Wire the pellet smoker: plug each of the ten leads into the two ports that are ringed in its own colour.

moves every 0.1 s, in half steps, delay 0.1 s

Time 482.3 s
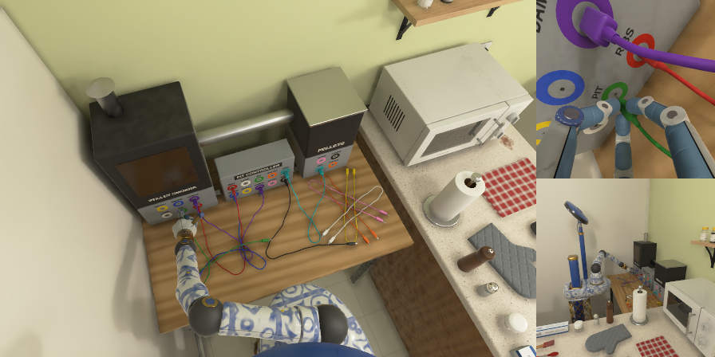C560 R410817386474562574521578441010t500484647i511503646m489502646e458732281

R498500506
R497498510
R497498512498496502500
R499498514498494504500
R497500514500502500500
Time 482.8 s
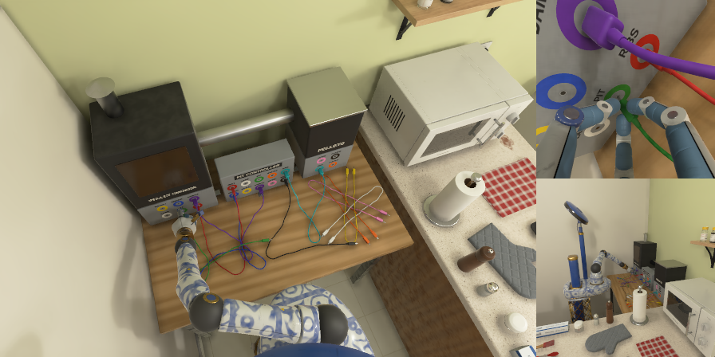C560 R409817388473563573521578441010t500484647i511504646m489504647e458732283

R493500512502510496500
R493500508502506498500
R499500508500498502500
R501500508500496502500
hold
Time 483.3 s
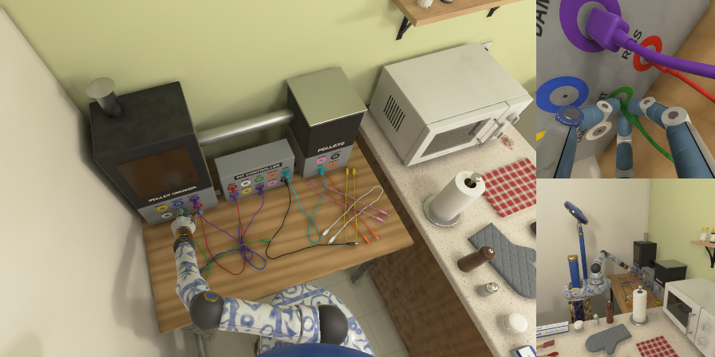C560 R409817389474563574521578441011t500484647i511505646m489504647e458732284

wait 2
R500500504i492498497m508498497
R502500502i500499500m501500500
Rt500499500i501500500m499500500
R500500502t500498500i501501500m499501500
R503500490498500500500t500497500i501502499m499501499
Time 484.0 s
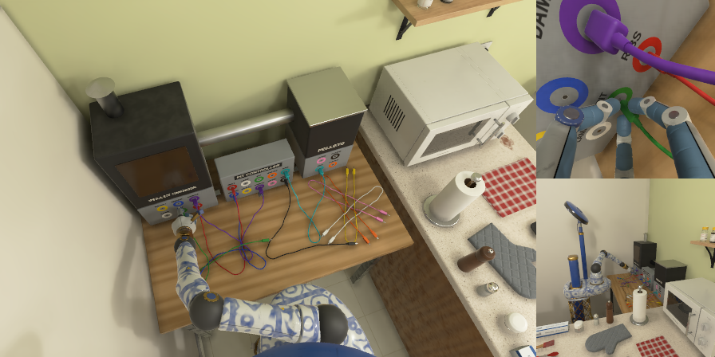C560 R409817389474562574521578441013t500484647i513505647m487505647e458732284

R505500478t500496500i502502499m498502499
R506498476496500498500t500498500i503502500m498502500
R505498480
R505500490i502502500m497502500
Rt500501500m498502500
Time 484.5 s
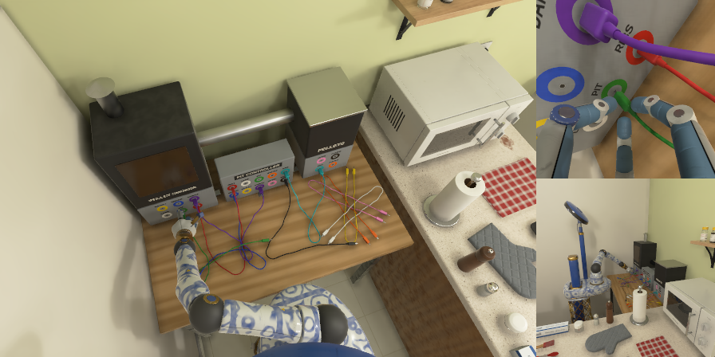C560 R410817385475564572522577440020t500480647i516507647m485507647e458730282

Rm499502500
Ri500501500
Rt500504500i498500500m503499500
Rt500506500i496498500m505498500
Rt500506500m505498500
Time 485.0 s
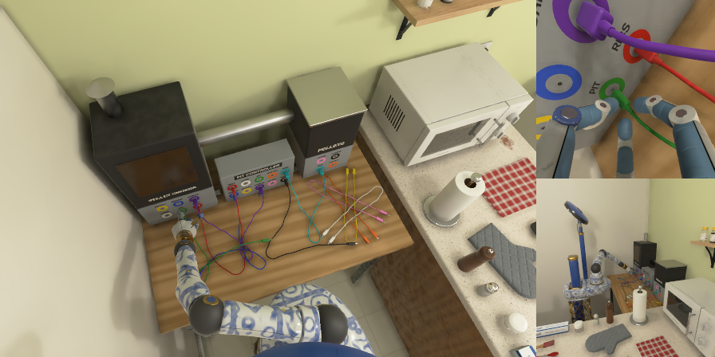C560 R410817384475564572522577440019t500483647i516509646m485508647e458730281

Rt500506499i496498500m505498499
Rt500506500i496498500m505497500
Rt500505500i496498500m504497500
Rt500505500i496498500m504497500
Rt500504500i495498500m505497500
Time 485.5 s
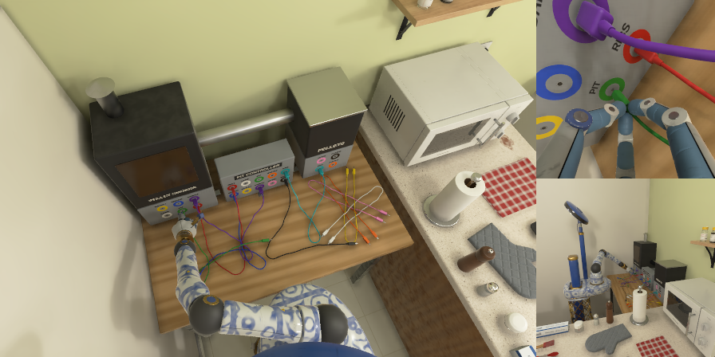C560 R410817384475564572522577440004t500492647i511506647m491505647e458730281

Rt500506497i493496496m508496496
Rt500507496i491495495m509495494
Rt500507496m509495494
R498500500t500508497i492496496m509494495
Rt500508496i491495495m510494494
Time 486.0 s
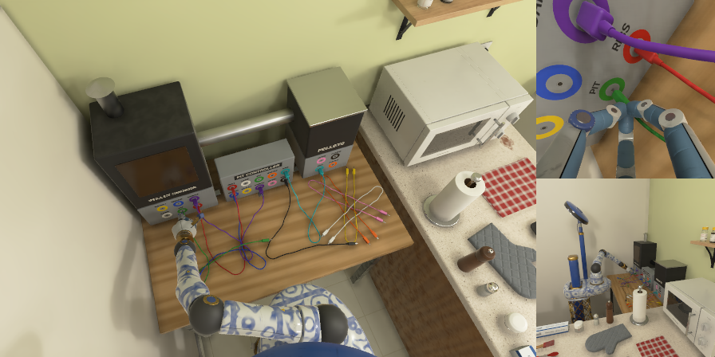C560 R410817384475564572522577440000t500494646i508504646m494504647e458730281

Rt500509495i490494494m511493493
Rt500510495i489493493m512492492
R500500502t500510495i488493493m513491492
R500500504t500511494i487492492m514491491
R498500506t500512493i486491491m515490490
R497500508i485491490m516489489
R497498512t500513492i484490489m517489488
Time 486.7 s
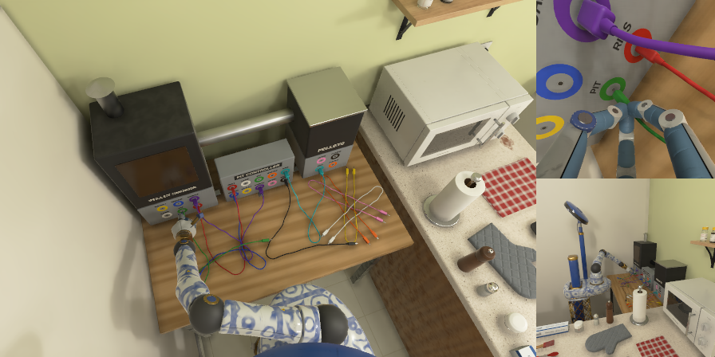C560 R410817384475564572522577439000t500496646i507505646m494505647e458730282

R497496516t500514492i483489488m518488487
R497496518i482488487m519488486
R495496520t500513492i481487486m520487485
R495496522t500513492i480486486m521485484
R495498522t500514491i479485485m523484483
